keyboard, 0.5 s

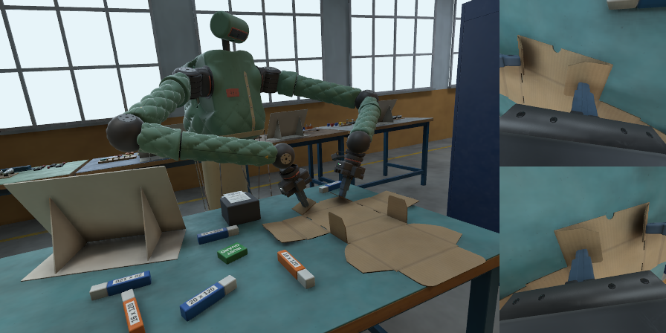R 169 369 927, 36 92 15, 86 -39 34, 0. L 330 369 991, -36 92 -14, 85 39 35, 0. Base. Camera 1203, -2 22 97, 100 10 0

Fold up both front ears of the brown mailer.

R> d2 f1 w1 i1 l1 L> a2 k1 j1
